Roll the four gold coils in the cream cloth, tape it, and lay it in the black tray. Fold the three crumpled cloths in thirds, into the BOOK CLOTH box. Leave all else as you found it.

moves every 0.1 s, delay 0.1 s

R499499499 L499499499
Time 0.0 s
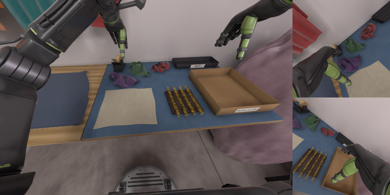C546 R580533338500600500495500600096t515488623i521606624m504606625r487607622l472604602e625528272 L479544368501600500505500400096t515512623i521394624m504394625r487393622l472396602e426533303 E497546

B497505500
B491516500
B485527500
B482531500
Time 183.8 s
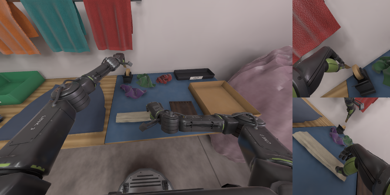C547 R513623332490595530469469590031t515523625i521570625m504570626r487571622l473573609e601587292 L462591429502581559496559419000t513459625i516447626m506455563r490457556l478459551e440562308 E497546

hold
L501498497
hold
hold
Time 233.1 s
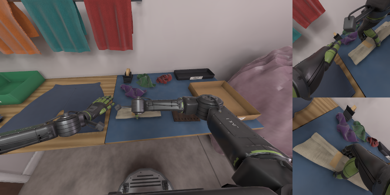C546 R492637346500600501492499600063t515504624i521582625m504583625r488581622l472590609e569579309 L448618329506595530482531407030t556396574i526356597m504346602r482355597l460375583e376564253 E497546

Rt500520499i499489499m500496500
hold
hold
R501501498
hold
hold
hold
R501502498
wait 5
R501501498
hold
R501500499
R501499499
R501497499
R501496498
R501496499i500488499
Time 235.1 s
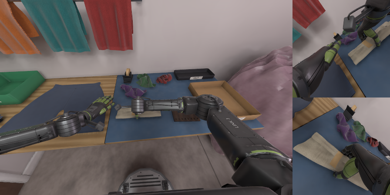C546 R492637346500600500492500600063t515504624i521583625m504582625r487581622l472590609e569579309 L448618329506595530481531407030t556396574i526356597m504346602r482355597l460375583e376564253 E497546

R501496500
R501495500
R501495499499500500500
R501495499
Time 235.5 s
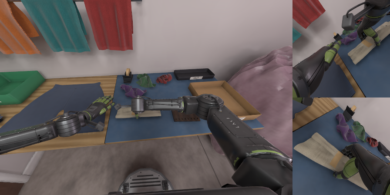C546 R492636346500600500492500600063t515504624i521583625m504582625r487581622l472590609e569578310 L448618329506595530481531407030t556396574i526356597m504346602r482355597l460375583e376564253 E497546

R501496500
R501496500
R501496499
hold
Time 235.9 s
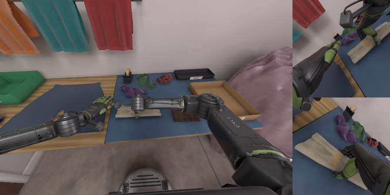C546 R492634346500600499492501600063t515504624i521583625m504582625r487581622l472590609e569578310 L448618329506595530481531407030t556396574i526356597m504346602r482355597l460375583e376564253 E497546

R501498499
hold
R501498499
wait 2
R501498500
R502496500
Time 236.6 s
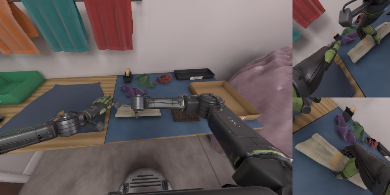C546 R492634346500600499492501600063t515504624i521583625m504582625r487581622l472590609e570577310 L448618329506595530481531407030t556396574i526356597m504346602r482355597l460375583e376564253 E497546

R503493501
R503490501
R503489502
R504488502
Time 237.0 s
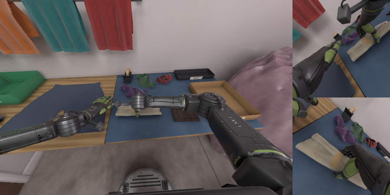C546 R493631346500600499492501600063t515504624i521583625m504582625r487581622l472590609e570576310 L448618329506595530481531407030t556396574i526356597m504346602r482355597l460375583e376564253 E497546

R504487502
R504487502
R504488502
R504488502
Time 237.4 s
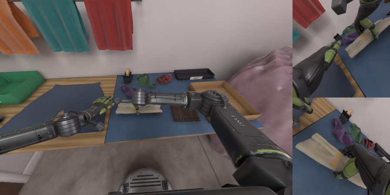C546 R494626348500600499492501600063t515504624i521583625m504582625r487581622l472590609e572574311 L448618329506595530481531407030t556396574i526356597m504346602r482355597l460375583e376564253 E497546

R503487503e501491502
R503487503501499499500e501490502
R504488502e501491502
R504488502500500500500
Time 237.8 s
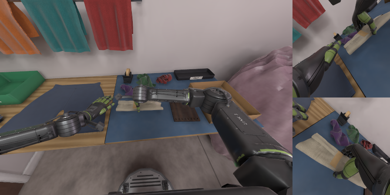C546 R495622349500600500491500600063t515504624i521583625m504582625r487581622l472590609e572571311 L448618329506595530482531407030t556396574i526356597m504346602r482355597l460375583e376564253 E497546

R504488502
R504490501
R503492501
hold
